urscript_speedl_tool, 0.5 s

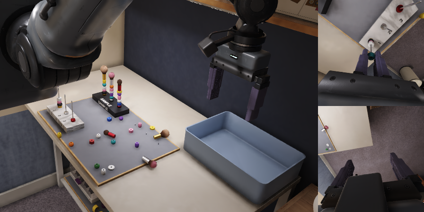R 176 306 573, 0 100 0, 63 0 -78, 94. L -406 631 1263, 0 100 0, -36 0 -93, 19. Base. Camera 792, 4 49 87, 100 -7 0

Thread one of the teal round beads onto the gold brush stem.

speedl(in_tool([0.000, 0.000, 0.000, 0.00, 0.00, 0.00]), a=5) # right
rq_move(0) # right
speedl(in_tool([0.001, 0.001, 0.086, 0.00, 0.00, 0.00]), a=5) # left
rq_move(213) # left
set_base([0.000, 0.000, 0.000])
